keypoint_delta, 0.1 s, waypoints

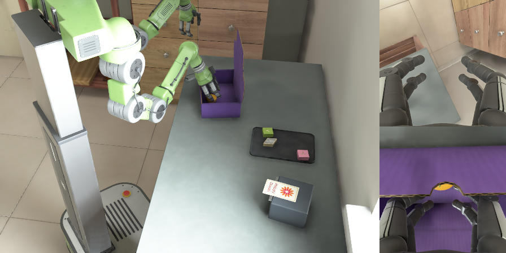R 104 1167 1550, 46 89 2, -3 0 100, 37, tips 18 -26 147, 18 27 147, -18 26 147, -18 -26 147. L 0 1055 1944, 18 93 32, 47 -37 81, 62, tips 18 39 147, 18 -39 146, -18 -39 146, -18 39 146. Base. Camera 1208, -1 66 75, 100 1 0

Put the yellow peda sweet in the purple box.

R501497499499501494499501506t501494500i500505500m500506500r500494500 L501500501499501499498500499t500500500i500501500m500501500r500499500 B500500500
